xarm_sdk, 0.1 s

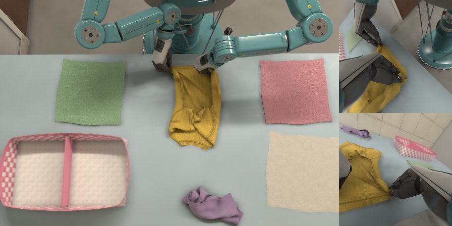R 381 -82 802, 23 25 -94, 79 -61 4, 0, tips 14 40 125, 22 50 126, 4 48 125. L 384 80 805, 0 37 -93, -2 93 37, 0, tips 17 -40 126, 22 -54 127, 4 -48 126. Base. Camera 856 -67 2042, -23 -1 -97, -1 100 0
right.set_servo_cartesian([381.3, -82.2, 801.9, 177.9, -19.9, 53.3])
right.set_gripper_position(0)
right.move_thumb(14.0, 39.9, 125.1)
right.move_index(21.5, 49.9, 125.5)
right.move_middle(4.5, 47.8, 124.5)
left.set_servo_cartesian([384.1, 79.8, 805.0, 158.0, 0.4, -179.2])
left.set_gripper_position(0)
left.move_thumb(16.6, -40.3, 125.6)
left.move_index(22.2, -54.5, 126.6)
left.move_middle(4.1, -48.1, 125.9)
base.move(0.0, 0.0, 0.0)

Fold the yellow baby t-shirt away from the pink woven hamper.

right.set_servo_cartesian([381.3, -82.1, 801.9, 177.8, -20.6, 54.3])
right.move_thumb(19.0, 74.0, 107.8)
right.move_index(18.4, 26.9, 114.1)
right.move_middle(5.0, 39.0, 119.4)
left.set_servo_cartesian([383.0, 77.8, 806.0, 158.0, -0.1, -179.2])
left.move_thumb(18.8, -75.7, 108.2)
left.move_index(19.0, -30.9, 114.7)
left.move_middle(5.6, -36.6, 118.9)
